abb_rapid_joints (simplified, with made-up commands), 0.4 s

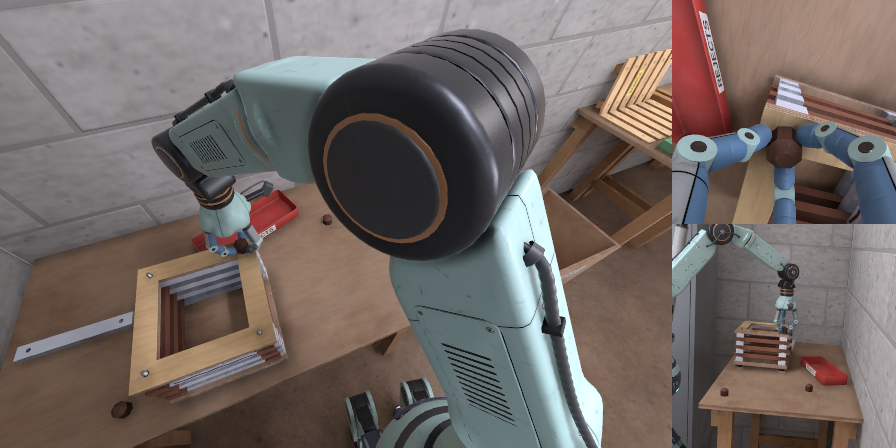R joints -39 24 90 -7 58 -133, 406 324 186, 1 0 -100, -100 9 -1, 25, tips 0 -20 146, 18 10 146, -18 11 146. Torso joints 242. Base. Head -13 53. Camera 47 194 681, 59 -13 -80, -22 -98 0
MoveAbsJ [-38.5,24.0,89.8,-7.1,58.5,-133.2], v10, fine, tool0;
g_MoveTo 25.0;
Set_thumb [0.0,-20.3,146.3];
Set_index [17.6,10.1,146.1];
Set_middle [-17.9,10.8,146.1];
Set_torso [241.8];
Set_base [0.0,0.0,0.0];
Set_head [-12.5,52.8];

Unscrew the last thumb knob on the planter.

MoveAbsJ [-38.6,24.0,89.6,-7.1,58.8,-130.5], v10, fine, tool0;
g_MoveTo 41.9;
Set_thumb [0.0,-28.4,146.5];
Set_index [25.3,14.9,146.1];
Set_middle [-26.4,14.7,146.1];
Set_base [-0.1,-0.1,0.0];
